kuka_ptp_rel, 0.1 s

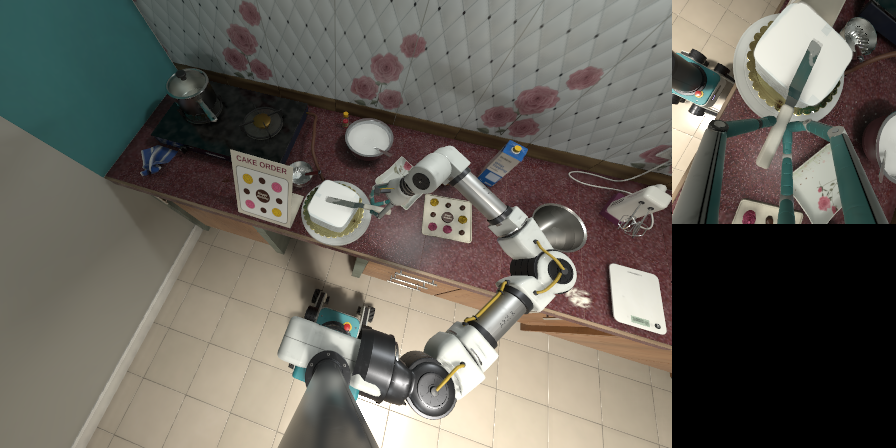R joints 98 39 -82 100 -77 80 -118, 512 2 163, 2 36 -93, 100 -2 2, 11, tips 0 -19 199, 4 8 198, -2 8 198. Torso joints 280. Base. Camera 115 6 958, 34 12 -93, 32 -95 -1

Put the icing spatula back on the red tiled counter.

PTP_REL {A1 0.01, A2 -0.28, A3 0.01, A4 0.21, A5 -0.08, A6 -0.12, A7 0.48}
GRIP(73.6)
SET_base({forward 0.0, left 0.4, turn_left -0.03})
